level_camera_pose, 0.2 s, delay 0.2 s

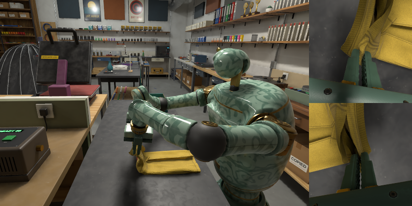R -79 439 766, -8 97 -22, -99 -10 -8, 5. L -68 438 650, -11 97 21, 99 10 7, 7. Base. Camera 1349, 1 32 95, 100 -2 0
R480610442492597478401490492005 L483609413489597521599510507007 B500500500

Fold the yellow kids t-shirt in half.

R487605442489597477401487491000 L490605413486597521599513507007
